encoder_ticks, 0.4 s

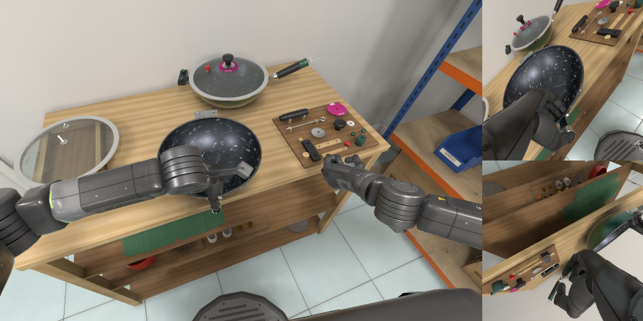R joints -8 75 -28 130 -9 -41 -36, 409 -349 128, 88 -45 -18, 26 76 -59, 6, tips 17 32 106, 18 62 108, 6 44 74, -10 41 66, -22 39 60. L joints 60 25 -81 115 40 -86 78, 367 -5 91, -22 -7 -97, -96 17 21, 34, tips 15 -22 124, 21 -73 125, 4 -69 125, -12 -68 121, -28 -70 109. Torso joints 386. Base. Head -10 52. Camera 64 -15 631, 60 -11 -79, -17 -98 0
1952,2905,1730,3533,1950,1587,1643,6,17,32,106,18,62,108,6,44,74,-10,41,66,-22,39,60,2725,2328,1121,3353,2502,1072,2938,34,15,-22,124,21,-73,125,4,-69,125,-12,-68,121,-28,-70,109,386,0,0,2048,1935,2640

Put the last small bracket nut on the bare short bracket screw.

2102,2890,1713,3447,2278,1582,1630,6,17,32,106,18,62,108,6,44,75,-10,41,66,-21,39,60,2724,2329,1121,3349,2506,1074,2936,19,14,-29,123,21,-71,124,4,-66,124,-12,-67,121,-27,-70,109,386,0,0,2048,1935,2640
